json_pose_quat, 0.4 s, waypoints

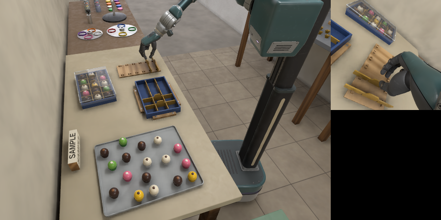R 566 -254 926, 9 2 -100, 96 25 9, 14, tips 15 33 124, 23 61 126, 6 61 125, -10 40 66, -21 40 59. Base. Camera 507 874 1559, -3 -73 -68, -100 3 0
{"arm": {"position": [0.566, -0.254, 0.926], "rotation": [0.027, 0.612, 0.790, 0.037], "gripper": 0.014, "thumb": [0.015, 0.033, 0.124], "index": [0.023, 0.061, 0.126], "middle": [0.006, 0.061, 0.125], "ring": [-0.010, 0.040, 0.066], "little": [-0.021, 0.040, 0.059]}, "base": [0.000, 0.000, 0.000]}

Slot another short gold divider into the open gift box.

{"arm": {"position": [0.567, -0.256, 0.895], "rotation": [0.026, 0.608, 0.793, 0.038]}}
